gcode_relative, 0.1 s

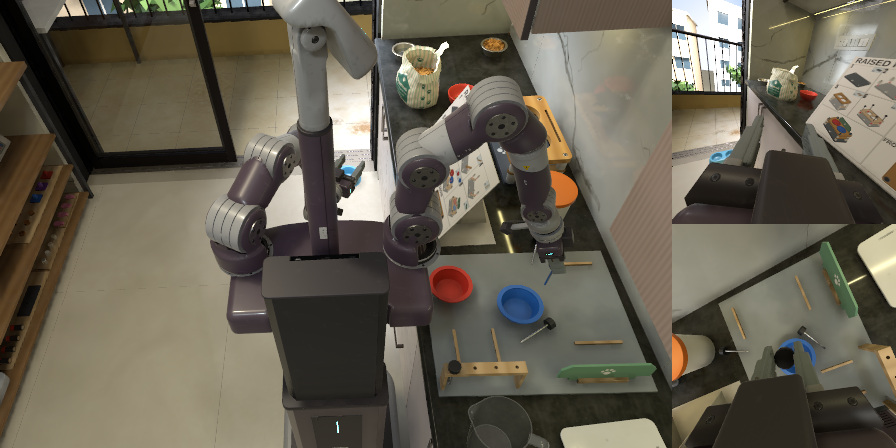R 40 -533 240, -4 -43 -90, -97 25 -7, 28. L 526 -75 124, 87 -49 0, -49 -87 -1, 56. Base. Camera -665 -34 1260, 64 1 -77, -3 -100 -4

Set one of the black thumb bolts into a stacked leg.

T1 G91 G1 X20.8 Y-11.7 Z2.1 A-0.3 B0.4 C3.9 S0.0
